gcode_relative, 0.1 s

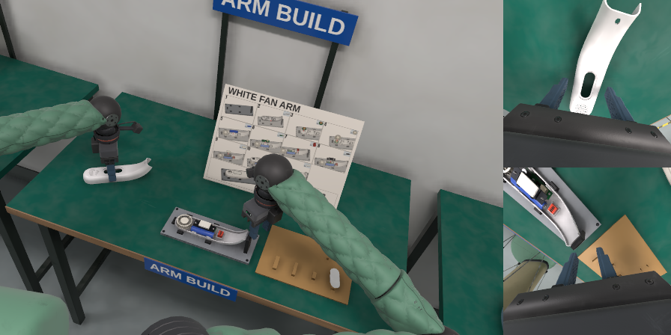R 407 -569 101, 0 0 -100, 28 -96 0, 35. L 805 -272 34, 0 0 -100, -99 16 0, 70. Base. Camera -143 -172 964, 61 -38 -69, -41 -90 13

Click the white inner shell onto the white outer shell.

T1 G91 G1 X-13.3 Y-13.6 Z-0.8 A0.2 B-0.1 C-4.1 S34.8
T2 G91 G1 X0.0 Y0.2 Z-3.8
